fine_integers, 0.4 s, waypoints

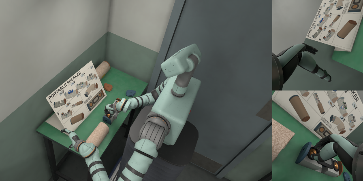R 353 -26 59, 0 0 -100, 97 -24 0, 18, tips 13 24 104, 18 54 105, 3 55 105. L 436 299 134, 61 8 -79, -73 45 -51, 81, tips 13 10 103, 18 -89 104, 3 -89 105. Base. Camera -11 800 1263, 18 -67 -72, -89 -43 18
35310,-2612,5938,-24714,-19346,-45,1785,1264,2418,10443,1760,5431,10523,328,5495,10468,43567,29891,13399,-13472,21271,-3566,8060,1271,1028,10333,1783,-8899,10428,341,-8948,10526,0,0,0

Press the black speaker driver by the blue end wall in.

35269,-2595,5467,-24716,-19348,-43,1822,1287,2404,10441,1757,5452,10529,331,5438,10455,43575,29885,13397,-13470,21272,-3560,8060,1268,1025,10334,1784,-8896,10429,340,-8945,10527,-7,-4,1
